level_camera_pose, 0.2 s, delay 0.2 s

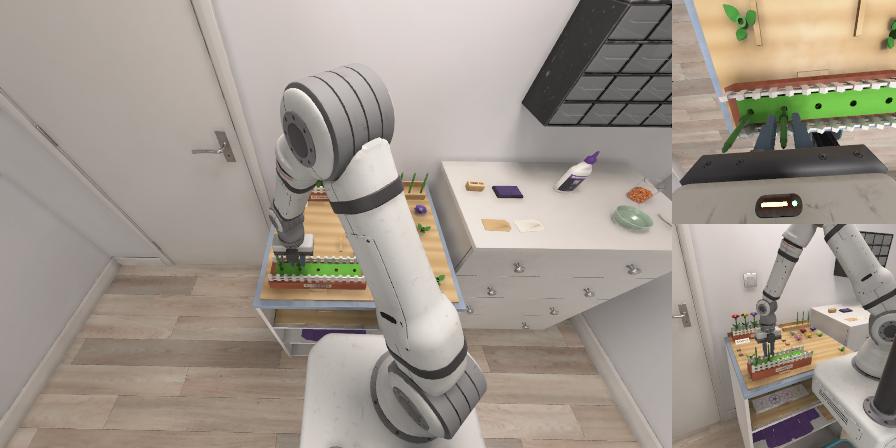R -119 679 396, 0 100 -1, 100 0 -1, 22. Base. Head 2 51. Camera 793, 0 78 63, 100 0 0
R470670349500600499600500499022 B500500500 E500500

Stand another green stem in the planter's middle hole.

R470653350500600499600500499022 E499500
